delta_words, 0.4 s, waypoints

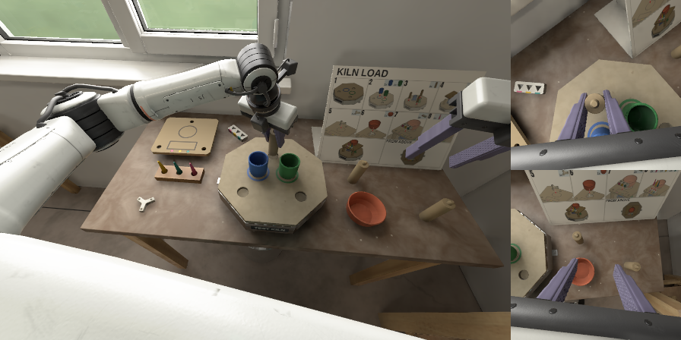R 356 285 250, 9 95 29, 95 0 -30, 68. L 58 395 410, 21 93 31, 82 0 -57, 29. Base. Camera 523, 0 80 60, 100 0 0

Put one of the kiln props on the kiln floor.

L right 3 down 8 tipaway 0 close 29 B500500500
